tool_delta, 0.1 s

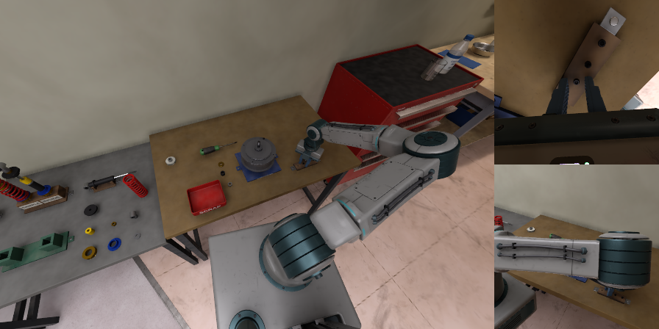R 278 772 542, -1 100 0, 84 1 -54, 22. Base. Head -12 55. Camera 797, 0 82 57, 100 0 0

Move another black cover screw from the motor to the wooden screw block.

R500500500500500500501 B500500500 E500500
